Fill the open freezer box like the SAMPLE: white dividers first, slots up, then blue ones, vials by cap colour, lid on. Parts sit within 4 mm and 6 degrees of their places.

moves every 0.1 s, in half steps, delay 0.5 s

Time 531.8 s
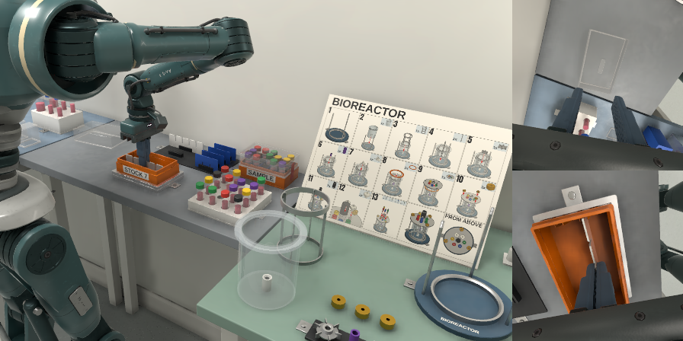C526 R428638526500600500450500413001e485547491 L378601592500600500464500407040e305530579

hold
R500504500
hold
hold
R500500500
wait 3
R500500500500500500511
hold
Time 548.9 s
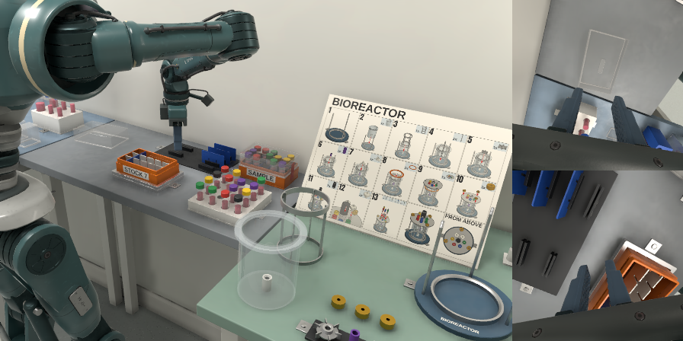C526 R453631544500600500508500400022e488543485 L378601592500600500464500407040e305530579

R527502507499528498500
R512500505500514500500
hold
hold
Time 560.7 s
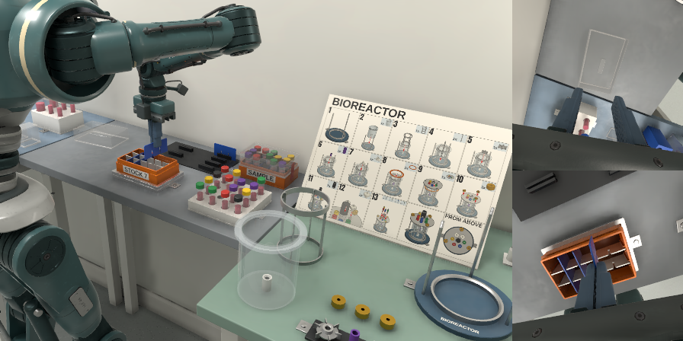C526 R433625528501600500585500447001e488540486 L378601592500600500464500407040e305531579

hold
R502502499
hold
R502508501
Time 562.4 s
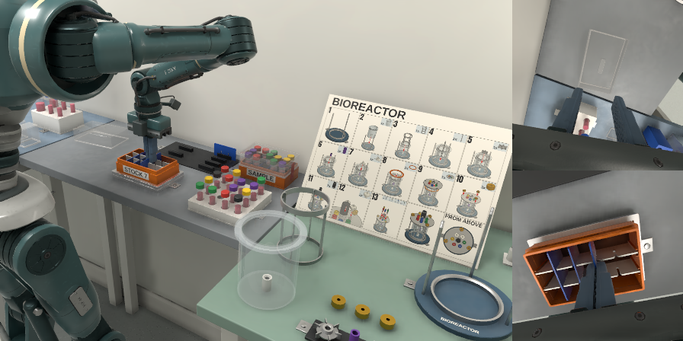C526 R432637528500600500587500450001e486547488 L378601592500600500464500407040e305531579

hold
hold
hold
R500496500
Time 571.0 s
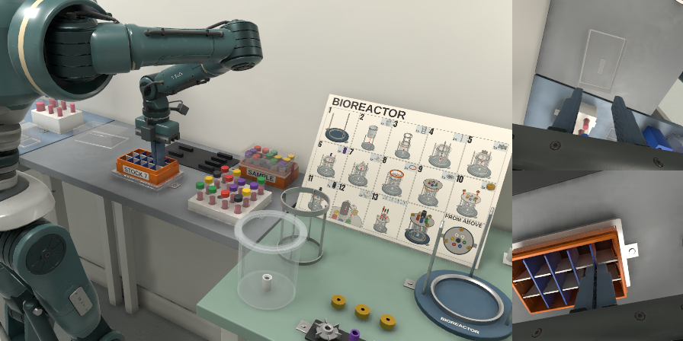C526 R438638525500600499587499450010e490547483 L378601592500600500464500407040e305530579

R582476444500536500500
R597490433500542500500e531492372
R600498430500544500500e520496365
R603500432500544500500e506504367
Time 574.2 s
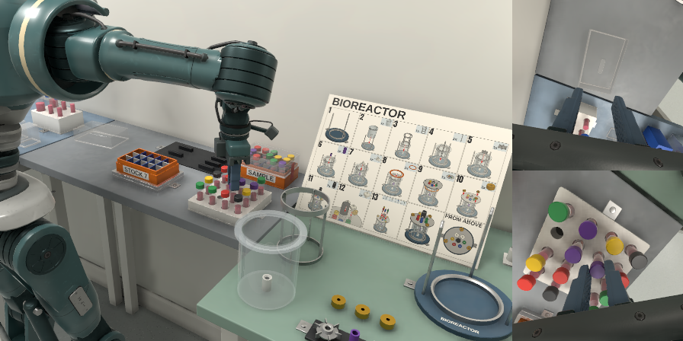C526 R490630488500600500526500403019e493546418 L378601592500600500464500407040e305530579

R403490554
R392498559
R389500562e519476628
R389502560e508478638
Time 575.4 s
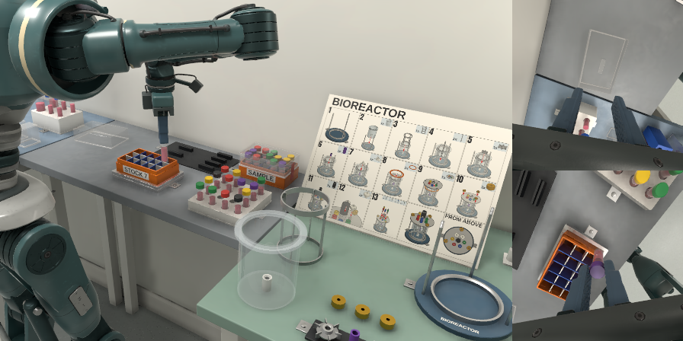C526 R435614519500600500526500403019e494538471 L378601592500600500464500407040e305530579

R481514512
R495518506
R499518502
R500512500
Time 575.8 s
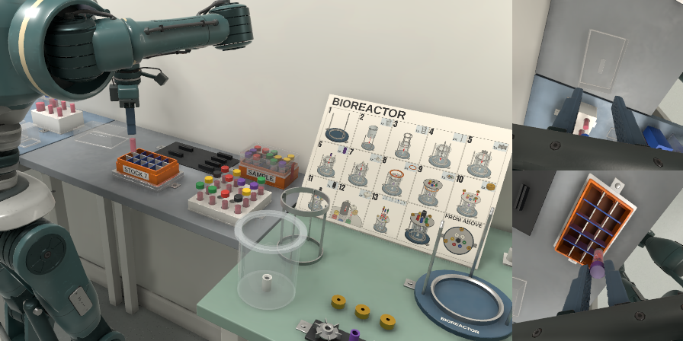C526 R417614528500600500526500403019e482539494 L378601592500600500464500407040e305530579

R502506499 L500500500
R502502499
hold
hold
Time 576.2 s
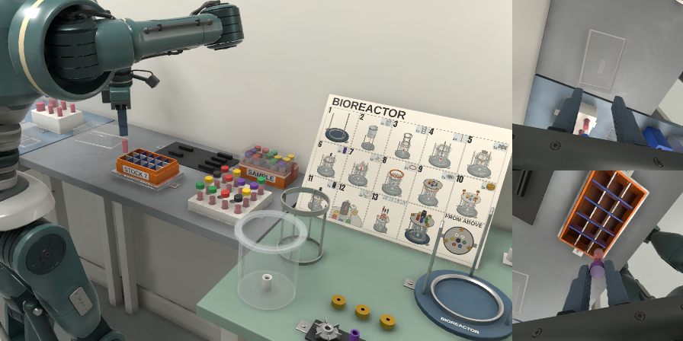C526 R415618530500600500526501403019e480541497 L378601592500600500464500407040e305530579

R498506501
R499516502502500499500
R499532502
R499544502
R499544502
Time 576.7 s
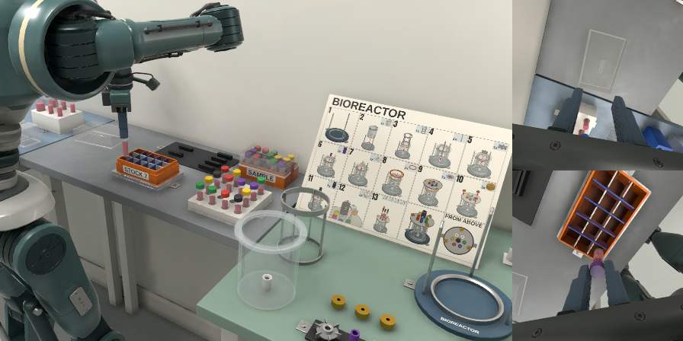C526 R415618530500600501526501403019e480541497 L378601592500600500464500407040e305530579

R498536501
R498524501
R500512500501500502510
R500504500501500502506
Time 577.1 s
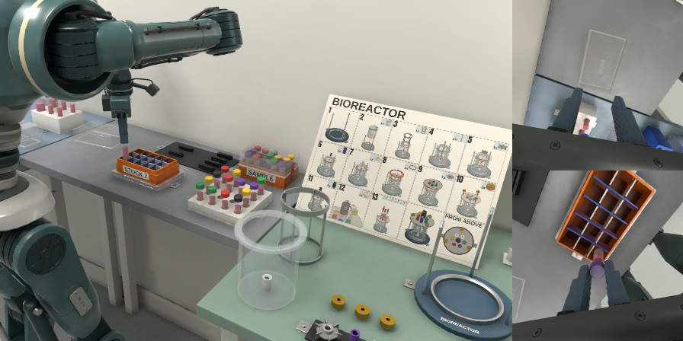C526 R414625531500600501526501403019e479545498 L378601592500600500464500407040e305530579

hold
hold
hold
R501492498
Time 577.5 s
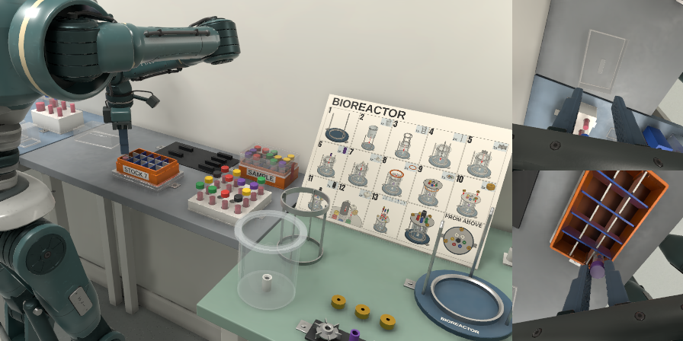C526 R414630531500600501526501403024e478549499 L378601592500600500464500407040e305530579

R505484496
R524478491499502498500
R550476479499506498500
R581482465500508500500
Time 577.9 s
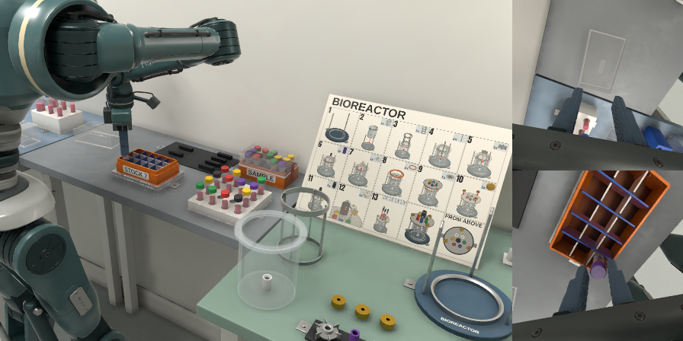C526 R414631531499600502526502403025e478549499 L378601592500600500464500407040e305530579

R603492455500510500500e565476397
R613498452500510500500
R615500451498510501500
R615500451498510501500
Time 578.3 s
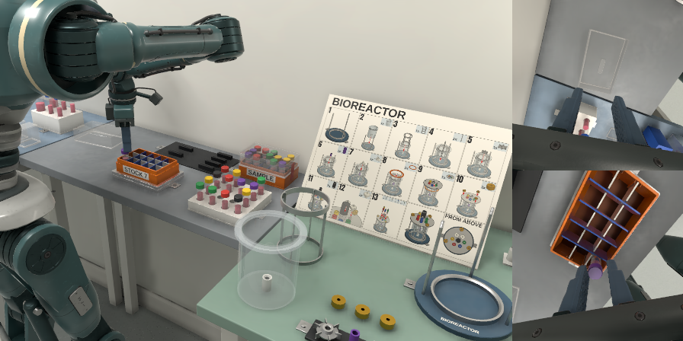C526 R420626528500600502524501403025e483546494 L378601592500600500464500407040e305530579

R617500451498510499500
R619500450499512498500
R617500451499512498500
R617502452499510498500
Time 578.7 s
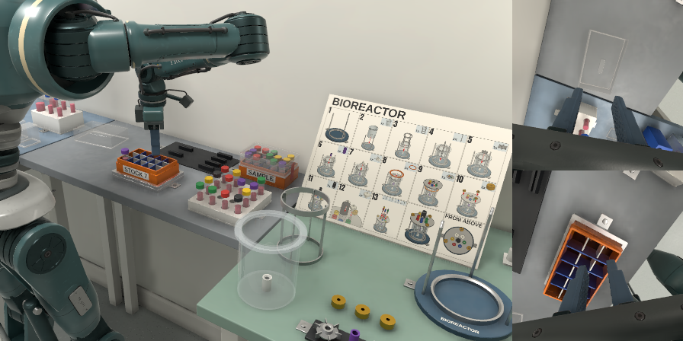C526 R447625517499600501516501401025e495542469 L378601592500600500464500407040e305530579

R615504453498510501500
R602506457498510501500
R583508465499508498500
R556506477499506498500
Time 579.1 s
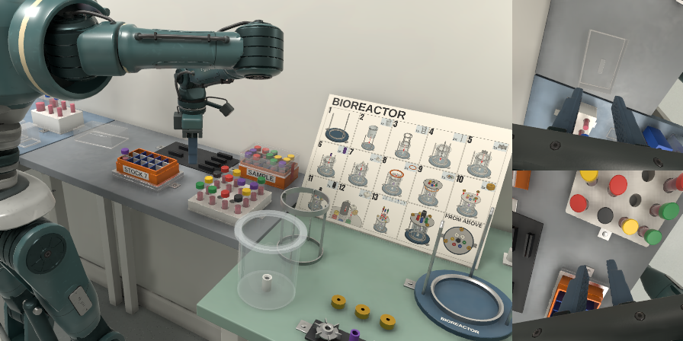C526 R469625507500600501508501400025e498543442 L378601592500600500464500407040e305530579

R528502490
R510500497
R502500499
hold
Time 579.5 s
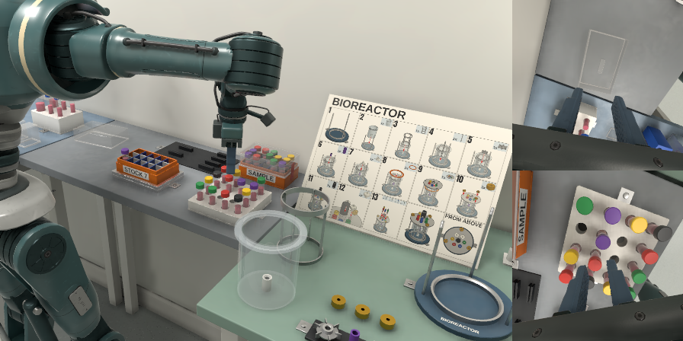C526 R492626497500600500501500400025e496544426 L378601592500600500464500407040e305530579

hold
R500514500
R500528500e503496511 Le500502500
R500530500
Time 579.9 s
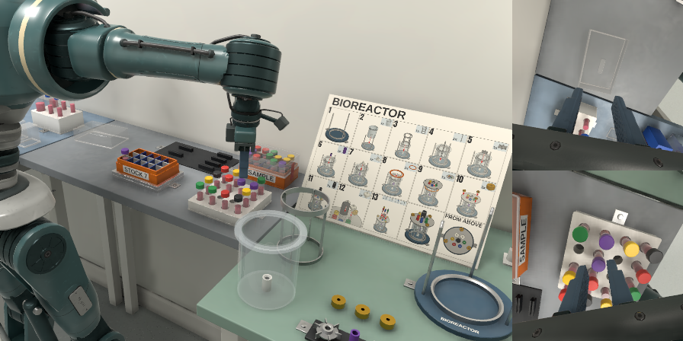C526 R495627496500600500500500400025e495545425 L378601592500600500464500407040e305530579

R501522502500500500490
R500514500
R500506500
hold
R500500500
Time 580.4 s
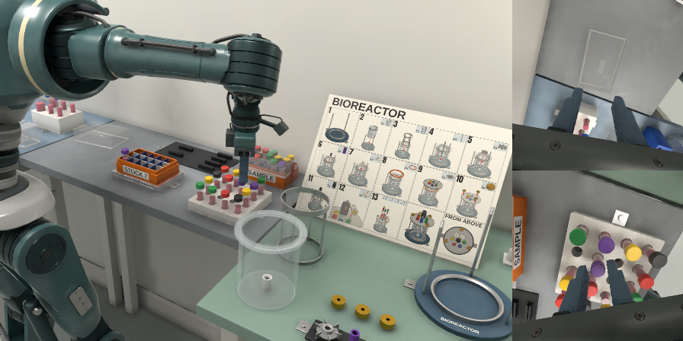C526 R496631496500600500500500400025e496544427 L378601592500600500464500407040e305530579

R500488500
R500470500
R500442500
R496422501
R478430509500498500500
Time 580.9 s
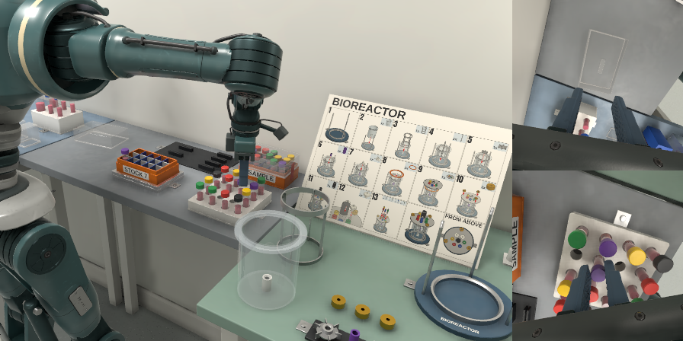C526 R496633496500600500500500400019e496545428 L378601592500600500464500407040e305530579

R456448521500494500500
R427472541500492500500
R403490552500490500500e516478575
R390500558498490501500
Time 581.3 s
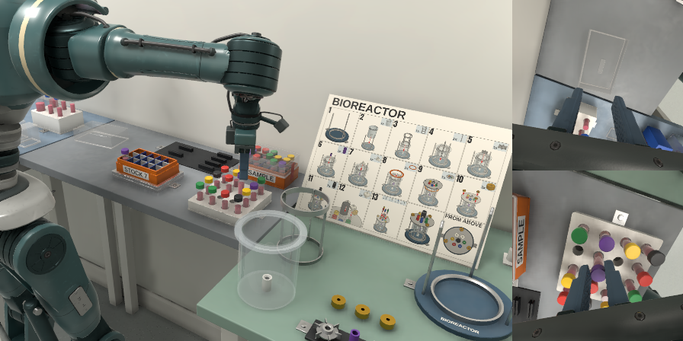C526 R496623496500600500500500400019e495543424 L378601592500600500464500407040e305530579

R388500558500490500500
R386500557500490500500
R388500558501488502500e489484622
R389500560501488502500
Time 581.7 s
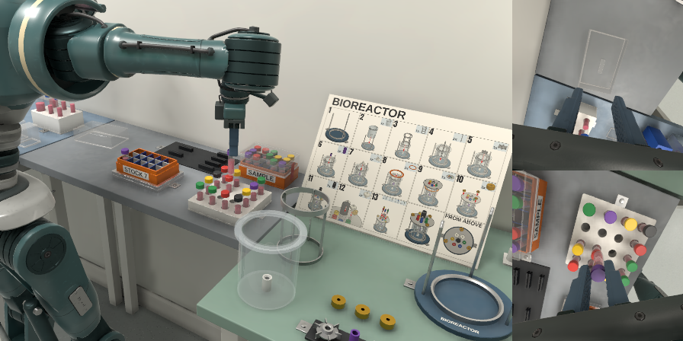C526 R483614502500600500504500400019e497540432 L378601592500600500464500407040e305530579

R389500560501490502500
R390500558501490502500
R392500557500490500500
R405500551502490499500e444498598
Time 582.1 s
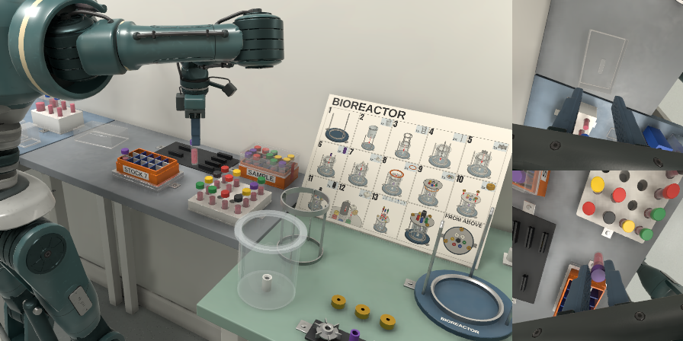C526 R458614515501600499512499401019e497537458 L378601592500600500464500407040e305531579

R421502542502492501500e448498576
R450506528501494502500
R477512513
R493518504
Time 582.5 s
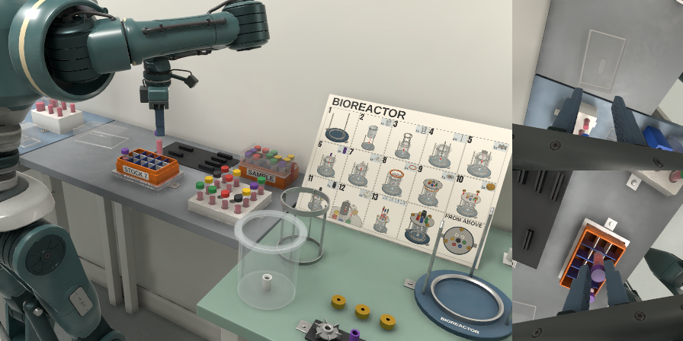C526 R434614528500600499521499402019e488536485 L378601592500600500464500407040e305531579

R498518501
R500512500
R502506499
hold
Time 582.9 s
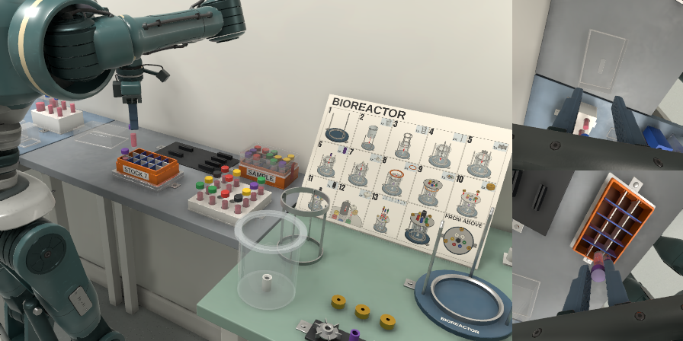C526 R419615536500600500526500403019e479537497 L378601592500600500464500407040e305530579

hold
hold
R500508500
R501516502
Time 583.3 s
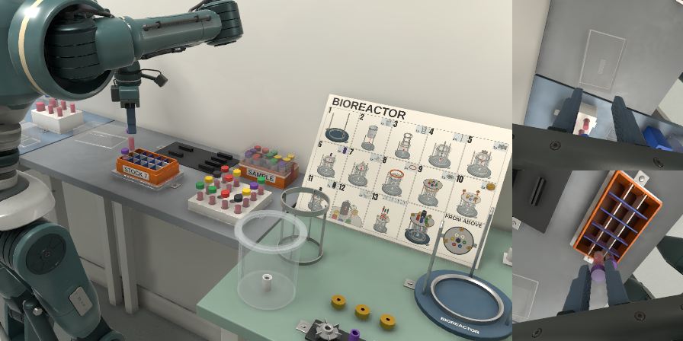C526 R419618537500600500526500403019e479539498 L378601592500600500464500407040e305530579

R501532502
R500544500501500502500
R500546500
R500538500
R498524501
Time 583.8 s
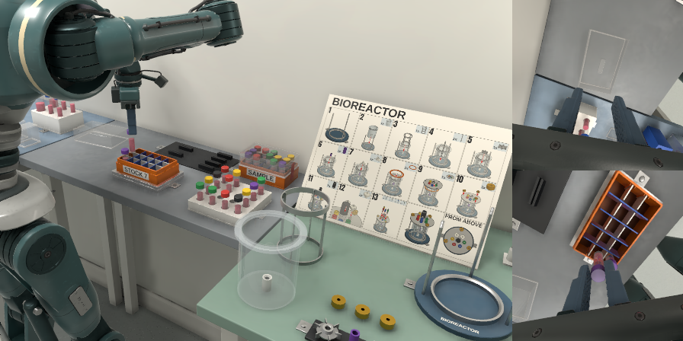C526 R419619536500600500526500403019e479540498 L378601592500600500464500407040e305530579

R500512500500500500510
R500504500500500500506
hold
hold
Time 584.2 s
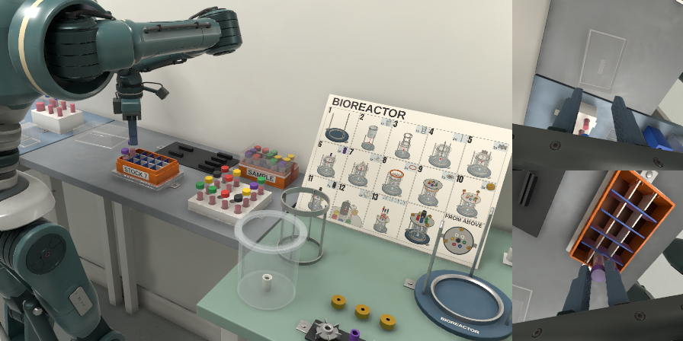C526 R419628537499600500526500403019e479545499 L378601592500600500464500407040e305530579

R500498500
R502492499
R506486498
R524478491500502500500
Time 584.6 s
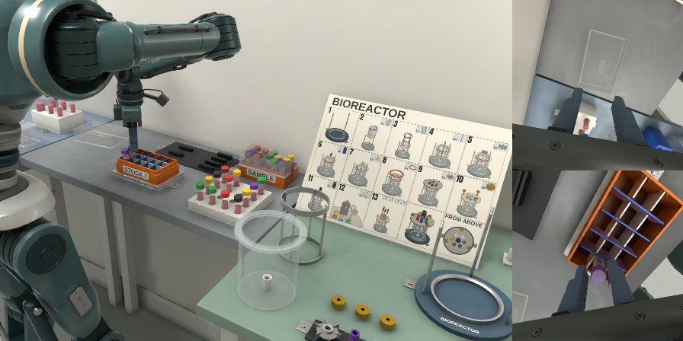C526 R419631537499600500526500403025e478546499 L378601592500600500464500407040e305530579

R549474481500506500500
R581480470500510500500
R605492460500512500500e558482408
R617498457500514500500e555484396
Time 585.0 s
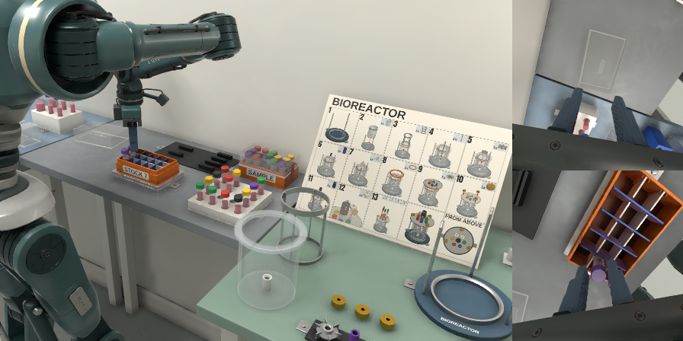C526 R419630537499600500526500403025e479545498 L378601592500600500464500407040e305530579

R618500456499514498500
R618500456499512498500
R618502456499512498500
R617504459500514500500
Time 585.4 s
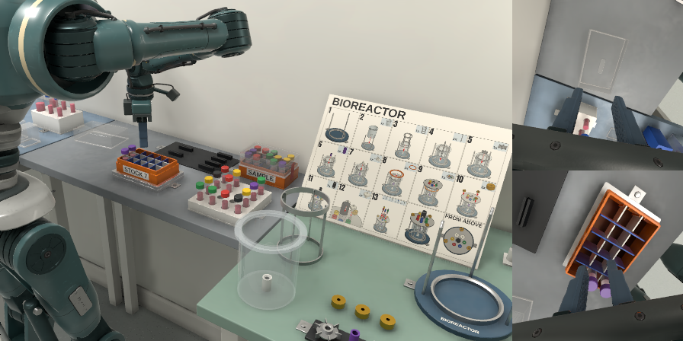C526 R433625532499600500521500402025e489541484 L378601592500600500464500407040e305531579

R611506461500512500500e508502416
R592506466499510498500e504498436
R568506476499508498500
R538504487499506498500
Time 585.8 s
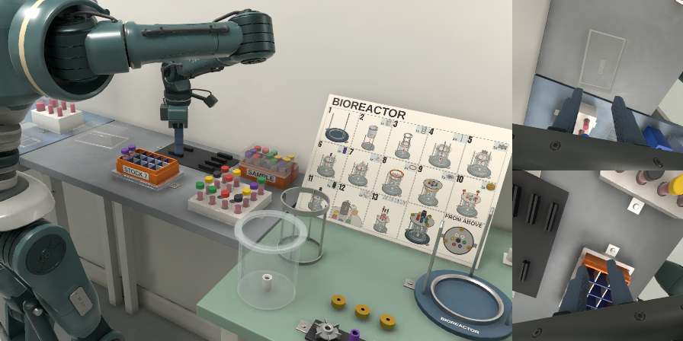C526 R459625522500600500511500401025e497541460 L378601592500600500464500407040e305531579

R515502495
hold
hold
R500500500
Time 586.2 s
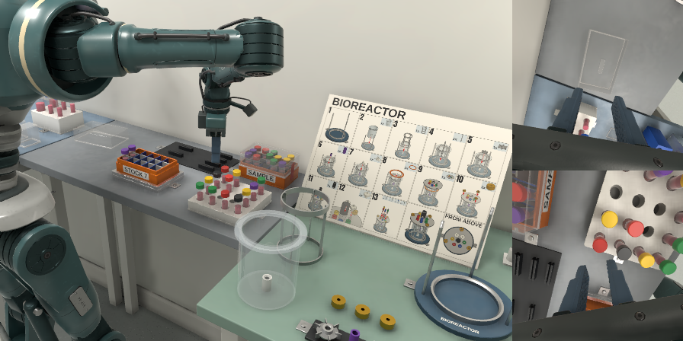C526 R481626514500600500502500400025e498541445 L378601592500600500464500407040e305530579

hold
R500502500
R501512502
R499524504
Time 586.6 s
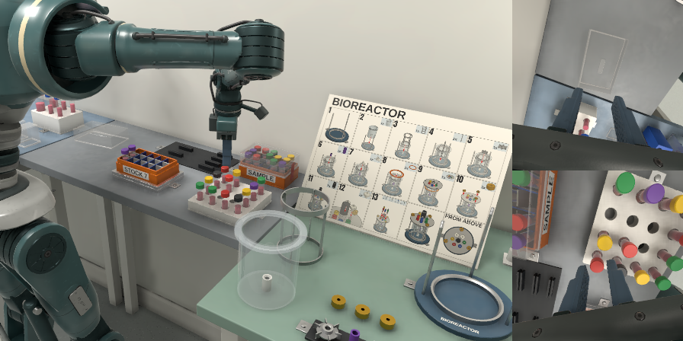C526 R484627512501600500500500400025e498542444 L378601592500600500464500407040e305530579

R499530504
R501526502500500500490
R500514500
R500504500
hold
R500500500
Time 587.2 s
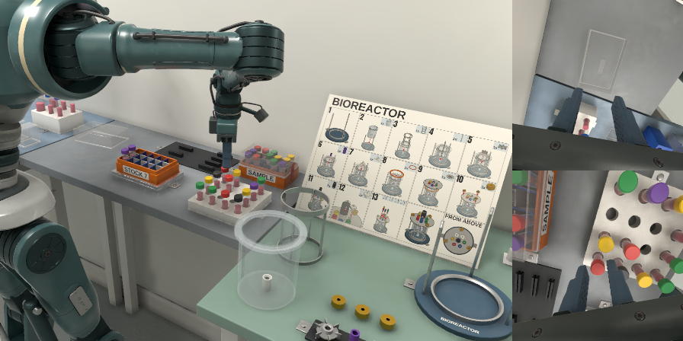C526 R484630513501600500500500400025e499543446 L378601592500600500464500407040e305530579

R500488500
R500470500
R500442500
R496424501
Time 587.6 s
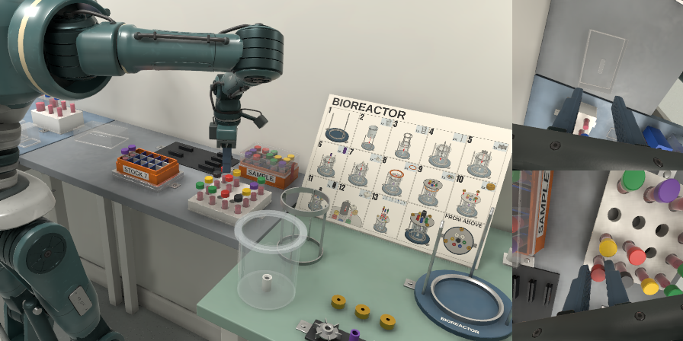C526 R484632513501600500500500400019e499544447 L378601592500600500464500407040e305530579

R478430509500496500500
R456448519498494501500e499472523
R425472535498490501500
R400488549500488500500
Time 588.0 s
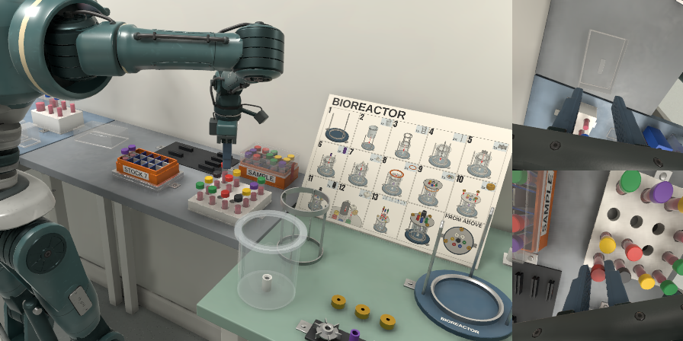C526 R485626513501600500500500400019e498542444 L378601592500600500464500407040e305530579

R386498553500486500500
R384502553501486502500
R384500553501488502500e470492609
R387500555501488502500e457494613
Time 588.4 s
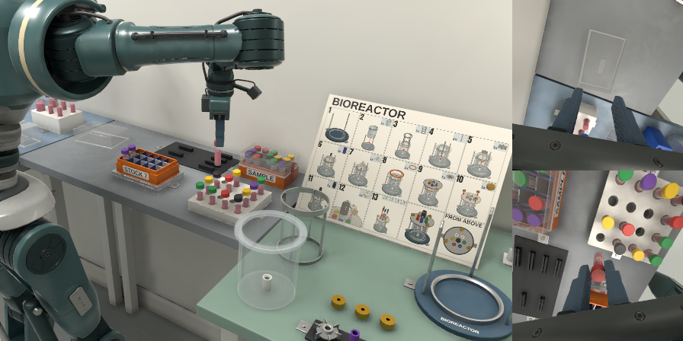C526 R475614517500600500505500400019e498537449 L378601592500600500464500407040e305531579

R389500554500486500500e446496612
R394502550500486500500
R412500541501488502500
R436502530501492502500
